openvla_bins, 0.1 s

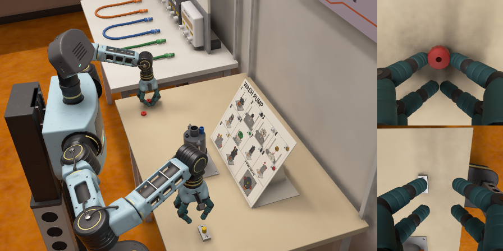R 16 262 1388, 4 78 63, -95 22 -21, 27, tips 19 -22 131, 19 21 131, -19 21 131, -19 -21 131. L -180 -109 2165, 4 78 62, 95 -22 21, 21, tips 19 17 130, 19 -20 131, -19 -9 128, -19 8 128. Base. Camera 1277, -4 -78 -62

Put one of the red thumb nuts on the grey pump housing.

128 128 128 128 128 128 63 128 128 128 128 128 128 128 128 128 128 128 128 128 122 123 128 127 128 14 128 128 128 128 128 128 128 128 128 128 128 128 128 128 128
